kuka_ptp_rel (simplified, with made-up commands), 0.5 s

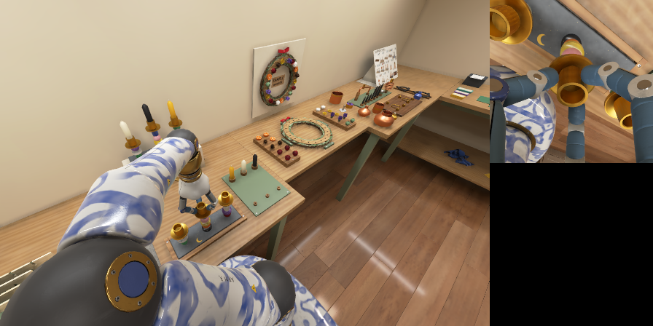R joints 93 -34 74 126 34 69 48, 368 8 160, 0 -1 -100, 10 -99 1, 31, tips 0 -22 145, 20 7 145, -19 18 146. Torso joints 434. Base. Camera 6 102 683, 58 -43 -69, -60 -80 0

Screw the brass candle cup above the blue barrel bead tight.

PTP_REL {A1 -7.45, A2 8.88, A3 -2.45, A4 -1.76, A5 -9.18, A6 -2.13, A7 9.59}
GRIP(33.8)
SET_thumb({thumb_x 0.0, thumb_y -2.3, thumb_z 1.7})
SET_index({index_x 3.4, index_y 3.3, index_z 1.1})
SET_middle({middle_x -1.3, middle_y -2.1, middle_z 0.7})
SET_torso({t1 -0.9})
